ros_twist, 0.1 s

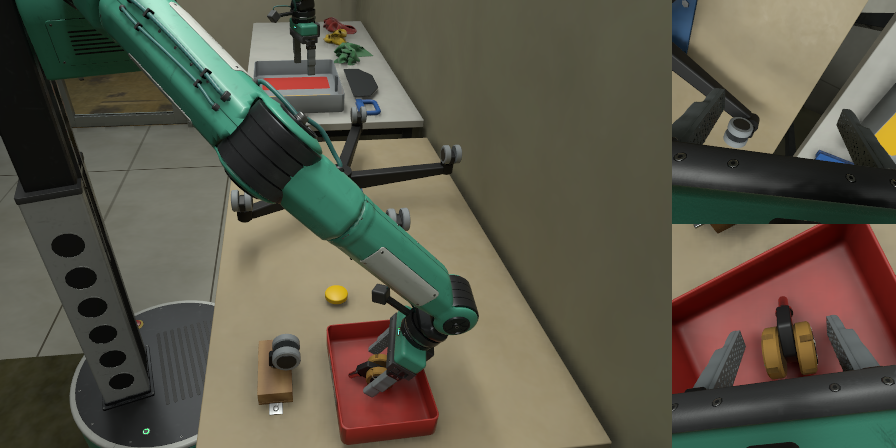R 380 -610 40, -45 27 -85, 51 86 0, 80. L 558 258 308, 0 0 -100, 0 100 0, 110. Base. Camera 103 -1089 748, 31 75 -58, 93 -38 1

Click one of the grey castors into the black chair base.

right_twist: {linear: {x: -0.044, y: 0.025, z: 0.130}, angular: {x: -0.16, y: -0.24, z: 0.08}}
right_gripper: {position: 0.080}
left_twist: {linear: {x: 0.000, y: 0.000, z: 0.000}, angular: {x: 0.00, y: 0.00, z: 0.00}}
left_gripper: {position: 0.110}
cmd_vel: {linear: {x: 0.000, y: 0.000}, angular: {z: 0.00}}
